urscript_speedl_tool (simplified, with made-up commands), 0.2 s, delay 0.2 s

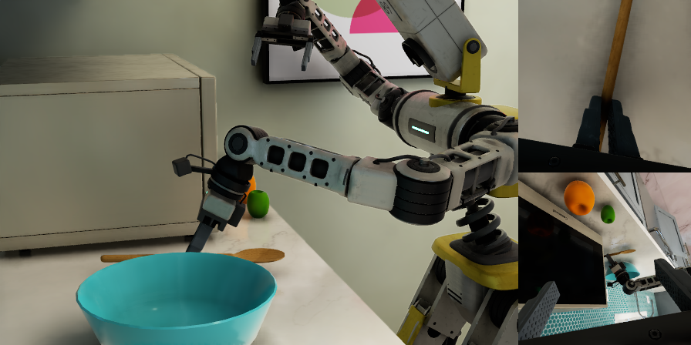R 45 156 1763, -21 68 -71, 98 10 -19, 108. L -117 425 1199, -46 89 0, -1 0 100, 10. Camera 465, 0 23 97, 100 1 0

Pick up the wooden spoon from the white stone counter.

right: speedl(in_tool([0.019, 0.046, 0.080, -0.12, 0.02, -0.56]), a=5)
right: rq_move(24)
left: speedl(in_tool([-0.065, -0.021, -0.038, -0.32, -0.01, 0.62]), a=5)
left: rq_move(255)
